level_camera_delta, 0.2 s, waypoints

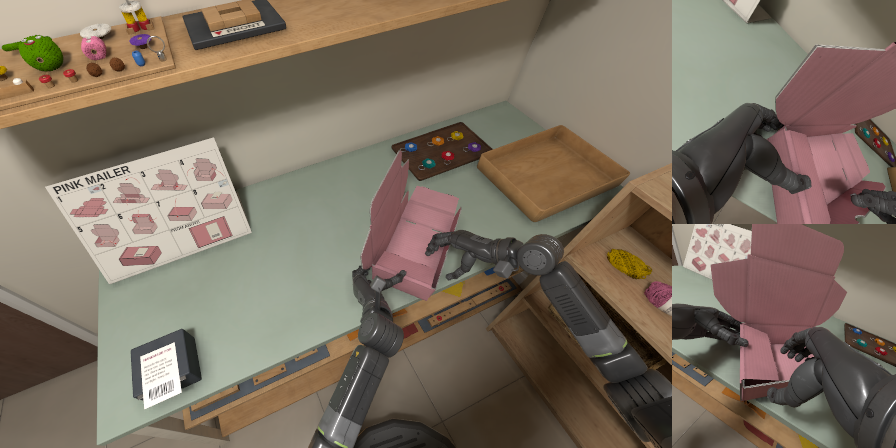R 231 722 404, -46 89 -6, -53 -22 82, 60, tips 15 9 124, 21 84 126, 4 84 125, -12 85 122, -27 85 110. L 88 760 408, 58 39 71, 82 -31 -49, 85, tips 24 10 122, 19 -83 126, 4 -95 125, -12 -100 122, -28 -82 109. Base. Camera 1640, -4 80 60, 100 4 0

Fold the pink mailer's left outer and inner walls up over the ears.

R479527490493499496501t500499500i500500500m500500500r500500500l499503499 L501505500499500500485t492498500i498504499m500499500r500500500l500501500 B500500500
